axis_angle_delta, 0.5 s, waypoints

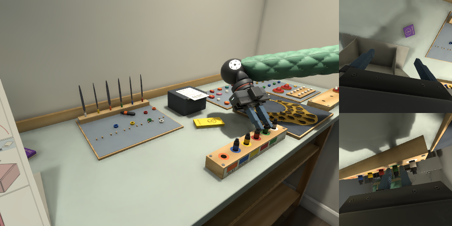R 542 -337 55, -78 20 -59, -26 -97 1, 23. L 818 332 237, 0 0 -100, 0 -100 0, 110. Base. Camera 297 182 349, 73 -52 -45, -58 -81 -1

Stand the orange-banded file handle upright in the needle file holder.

right position: 0.8 0.5 2.5; rotation: 0.47 -0.86 0.20 5.2; gripper: 2.6
left position: 0.0 0.0 0.0; rotation: -0.41 -0.91 -0.02 0.1
base: 0.0 0.0 0.0
